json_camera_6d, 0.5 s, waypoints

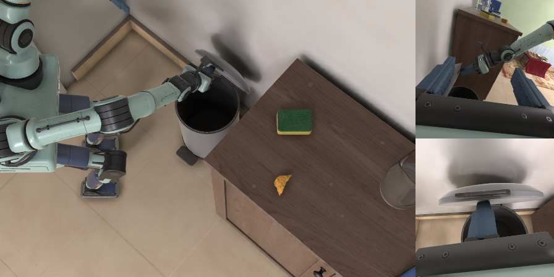R 10 -233 1882, 46 -35 81, 81 54 -23, 0. L -219 -440 1741, 72 67 -19, -69 64 -35, 94. Camera 2263, -4 -33 -94
{"right": {"position": [0.010, -0.233, 1.882], "rotation": [0.356, -0.766, -0.535, 0.812, 0.537, -0.229], "gripper": 0.000}, "left": {"position": [-0.219, -0.440, 1.741], "rotation": [0.107, -0.382, -0.918, -0.688, 0.638, -0.346], "gripper": 0.094}}

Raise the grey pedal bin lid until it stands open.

{"right": {"position": [0.062, -0.294, 1.886], "rotation": [0.364, -0.762, -0.535, 0.803, 0.548, -0.234], "gripper": 0.000}, "left": {"position": [-0.219, -0.440, 1.741], "rotation": [0.107, -0.383, -0.918, -0.688, 0.638, -0.346], "gripper": 0.094}}
